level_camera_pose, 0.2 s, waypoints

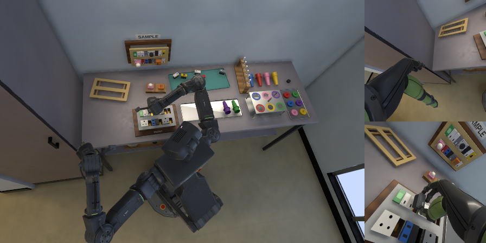R -67 1261 678, -1 100 1, -20 -1 98, 28, tips 14 26 123, 26 79 126, 5 59 121, -10 43 56, -22 41 51. L -320 1073 299, 0 100 0, 63 0 -78, 96, tips 15 12 123, 21 -106 124, 4 -106 125, -13 -107 122, -28 -104 102. Base. Camera 1377, 10 90 42, 99 -11 0
R483815419499600501480499598028t500500500i500500500m500500500r500500500l500500500 L420768325500600500563500422096t500500500i500500500m500500500r500500500l500500500 B500500500

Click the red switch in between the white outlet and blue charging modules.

R484816420499600501480499598013t506535486i494467489m501504503 L421768325500600500563500423096
